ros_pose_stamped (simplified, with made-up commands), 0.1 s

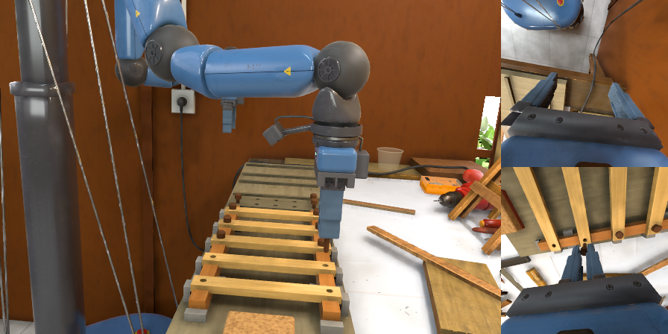R 439 -560 122, 1 0 -100, 23 97 0, 13. L 364 305 137, 0 -1 -100, 21 98 -1, 94. Base. Camera 241 -1128 349, 13 96 -24, 99 -13 4
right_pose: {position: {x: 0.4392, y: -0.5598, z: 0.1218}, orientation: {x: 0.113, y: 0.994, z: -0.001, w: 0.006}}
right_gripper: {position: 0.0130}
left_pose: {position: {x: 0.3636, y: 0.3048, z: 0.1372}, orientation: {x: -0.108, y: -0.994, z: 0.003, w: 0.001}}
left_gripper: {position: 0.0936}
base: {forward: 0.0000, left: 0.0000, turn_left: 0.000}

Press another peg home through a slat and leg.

right_pose: {position: {x: 0.4396, y: -0.5586, z: 0.1139}, orientation: {x: 0.109, y: 0.994, z: 0.002, w: 0.002}}
right_gripper: {position: 0.0000}
left_pose: {position: {x: 0.3636, y: 0.3047, z: 0.1372}, orientation: {x: -0.108, y: -0.994, z: 0.003, w: 0.001}}
base: {forward: -0.0001, left: 0.0001, turn_left: 0.000}
